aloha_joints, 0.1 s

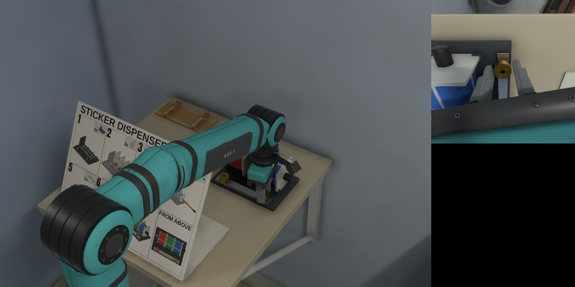R joints 14 -3 113 0 69 -103, 595 -129 860, 0 0 -100, -100 1 0, 32. Base. Camera -402 -466 1946, 69 32 -65, 38 -92 -5
[0.238, -0.046, 1.977, 0.001, 1.204, -1.801, 0.29, 0.000, 0.000, 0.000]

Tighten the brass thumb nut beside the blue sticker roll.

[0.240, -0.046, 1.977, 0.004, 1.206, -2.379, 0.29, 0.000, 0.000, 0.000]
